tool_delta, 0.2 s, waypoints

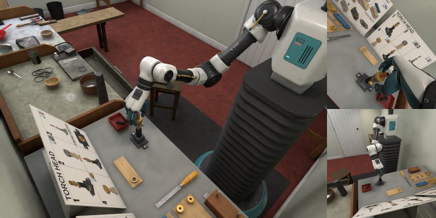R -64 672 599, 0 100 2, -55 1 -83, 41, tips 15 19 124, 24 75 125, 6 75 125, -10 40 66, -22 39 60. Base. Camera 828, 4 71 70, 100 -6 0

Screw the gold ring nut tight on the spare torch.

R499500500499501447499t500501500i500500500m500500500r500500500l500500500 B500500500
